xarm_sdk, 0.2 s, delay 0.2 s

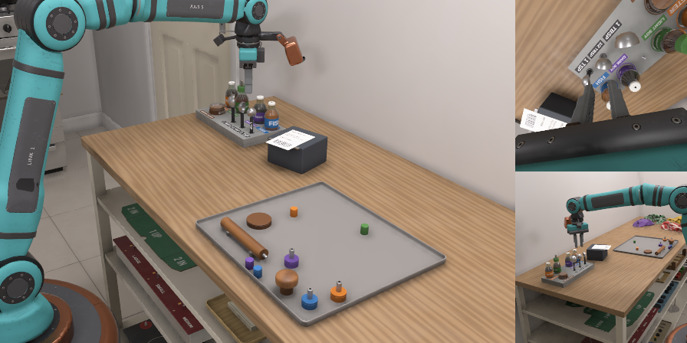R 746 297 155, 0 0 -100, 32 95 0, 22. Base. Camera 275 -1255 680, 28 86 -44, 95 -30 0
arm.set_servo_cartesian([746.3, 296.7, 154.5, 179.8, 0.0, 161.5])
arm.set_gripper_position(167)
base.move(0.0, 0.0, 0.0)

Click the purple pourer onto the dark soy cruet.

arm.set_servo_cartesian([721.9, 150.1, 143.2, 179.9, 0.1, 160.9])
arm.set_gripper_position(214)
